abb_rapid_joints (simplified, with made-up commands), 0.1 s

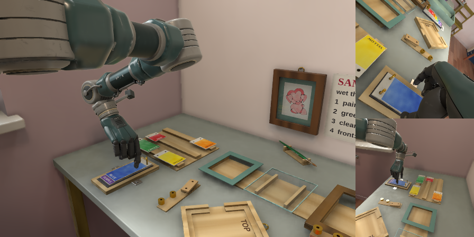R joints 78 45 -107 90 -90 100 12, 441 -260 50, 0 2 -100, -82 -57 -1, 38, tips 15 10 125, 15 83 126, 6 44 74, -9 41 65, -21 39 59. Torso joints 743. Base. Camera -308 -279 449, 92 -17 -35, -19 -98 -4
MoveAbsJ [78.3,44.8,-106.8,89.9,-90.4,100.5,12.4], v10, fine, tool0;
g_MoveTo 38.3;
Set_thumb [15.5,10.0,124.7];
Set_index [15.0,83.1,125.7];
Set_middle [6.1,43.5,73.7];
Set_ring [-9.5,40.7,65.5];
Set_little [-21.0,39.2,59.1];
Set_torso [742.8];
Set_base [0.0,0.0,0.0];

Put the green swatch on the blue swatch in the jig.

MoveAbsJ [81.4,45.3,-107.7,93.6,-93.7,103.0,5.8], v150, fine, tool0;
g_MoveTo 38.0;
Set_thumb [15.3,10.5,124.7];
Set_index [15.0,82.9,125.7];
Set_middle [6.1,43.6,73.4];
Set_ring [-9.5,40.8,66.2];
Set_little [-20.9,39.2,59.1];
Set_base [-0.1,0.0,0.0];
